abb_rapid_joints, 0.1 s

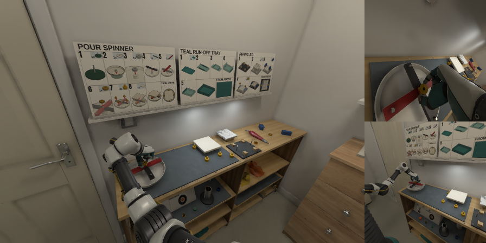R joints 50 -9 65 -38 -93 54, 634 -238 104, -1 1 -100, 54 -84 -1, 20, tips 14 23 124, 16 70 126, 7 45 63, -10 41 56, -22 41 51. Torso joints 345. Base. Head -38 24. Camera 86 -58 618, 71 -56 -44, -61 -79 2
MoveAbsJ [50.5,-9.1,64.7,-38.3,-93.4,54.1], vmax, fine, tool0;
g_MoveTo 20.0;
Set_thumb [13.6,22.7,124.1];
Set_index [15.8,70.3,125.6];
Set_middle [6.8,45.1,63.2];
Set_ring [-10.0,41.3,56.3];
Set_little [-22.2,40.8,51.1];
Set_torso [344.9];
Set_base [0.0,0.0,0.0];
Set_head [-37.5,24.0];

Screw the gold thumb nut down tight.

MoveAbsJ [45.3,-5.4,77.7,-22.1,-88.0,25.5], vmax, fine, tool0;
Set_thumb [13.8,22.4,124.1];
Set_index [15.8,70.4,125.6];
Set_middle [6.8,45.0,69.4];
Set_ring [-10.0,40.2,62.0];
Set_little [-21.2,39.2,54.7];
Set_base [-0.1,-0.1,0.0];
